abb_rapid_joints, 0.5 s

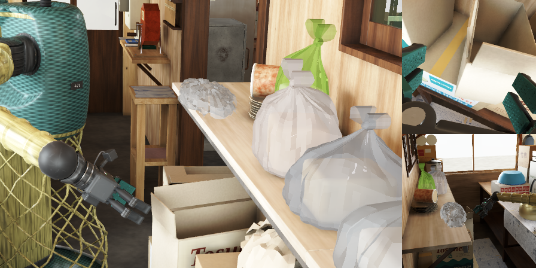R joints 88 55 83 45 150 67 -81, 961 -597 974, 45 68 -58, 83 -55 -2, 112. Torso joints 634. Camera 1876 -1755 1580, -52 81 -28, 84 55 4
MoveAbsJ [87.8,55.3,83.3,45.3,149.5,67.4,-81.2], vmax, fine, tool0;
g_MoveTo 112.0;
Set_torso [634.4];

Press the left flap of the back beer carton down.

MoveAbsJ [86.6,55.4,85.4,45.7,148.2,67.1,-80.2], vmax, fine, tool0;
